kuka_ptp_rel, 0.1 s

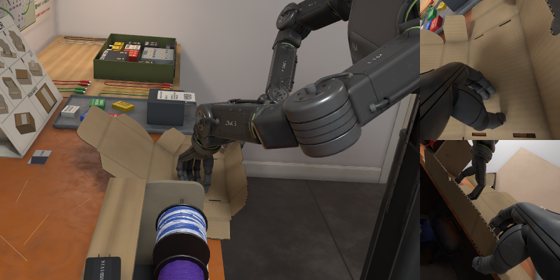R joints 40 63 -103 116 -69 -36 122, 374 -141 28, 42 33 -84, 66 52 54, 44, tips 12 11 104, 17 68 105, 3 67 105, -10 68 102, -23 70 92. L joints 64 33 -98 93 65 -44 2, 461 54 18, -9 17 -98, -43 89 19, 31, tips 13 -18 105, 18 -61 105, 3 -61 105, -10 -62 102, -23 -63 92. Torso joints 743. Base. Camera 535 980 563, -8 -90 -42, -99 5 9

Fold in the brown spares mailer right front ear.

R: PTP_REL {A1 0.07, A2 0.04, A3 0.03, A4 0.06, A5 0.11, A6 0.06, A7 -0.07}
R: GRIP(43.7)
L: GRIP(40.1)
